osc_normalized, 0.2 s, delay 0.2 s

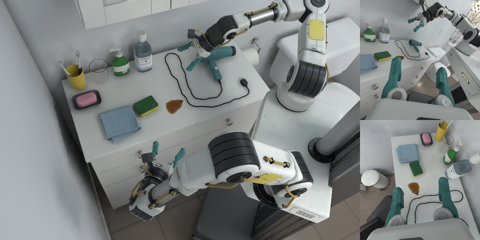R 482 -184 279, 61 35 -71, 69 -69 24, 72. L 396 193 286, 3 -99 -13, -99 -5 13, 72. Camera 269 571 1103, 14 -51 -85, -93 -36 6

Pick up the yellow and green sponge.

[0.170, 0.101, -0.223, -0.001, 0.090, 0.035, -1.00, 0.000, 0.000, 0.000, 0.000, 0.000, 0.000, -1.00]
